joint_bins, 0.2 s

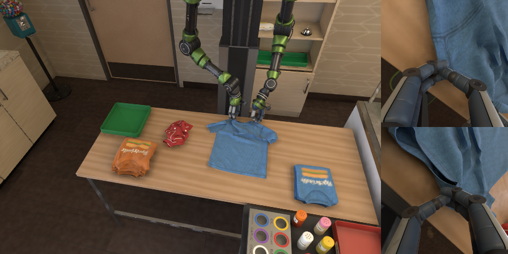R joints -64 -16 86 16 -56 80, 241 29 29, 50 1 -87, 76 -48 44, 0, tips 0 1 139, 12 1 143, -12 6 145. L joints -6 -39 90 94 -23 52, 244 167 29, 36 0 -93, 65 -72 25, 0, tips 0 -2 139, 12 -2 143, -12 -2 144. Torso joints 837. Base. Camera 1405 88 1190, -65 -20 -73, -23 97 -6

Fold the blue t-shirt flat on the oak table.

128 128 128 128 128 128 0 128 128 128 128 128 128 128 128 128 127 128 128 129 128 127 0 128 128 128 128 128 128 128 128 128 128 128 128 128
